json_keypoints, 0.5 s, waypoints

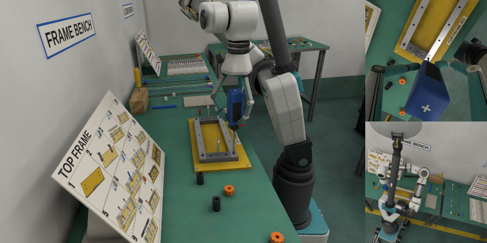R 273 147 153, 5 0 -100, -99 -11 -5, 39, tips 0 -21 198, 24 14 199, -25 14 198. Base. Camera 344 847 510, 11 -88 -46, -99 -9 -7
{"arm": {"points": [267.5, 146.9, 273.1, 302.1, 150.3, 154.6, 243.9, 143.6, 151.9], "thumb": [0.0, -20.9, 197.8], "index": [24.1, 13.7, 198.7], "middle": [-24.8, 14.3, 198.4]}, "base": [0.0, 0.0, 0.000]}

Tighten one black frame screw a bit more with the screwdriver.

{"arm": {"points": [266.2, 147.7, 268.0, 293.1, 150.3, 149.1, 250.2, 145.4, 147.1], "thumb": [-1.0, -19.0, 197.2], "index": [-2.5, 7.6, 190.6], "middle": [3.7, 10.2, 190.3]}, "base": [0.0, -0.1, 0.000]}
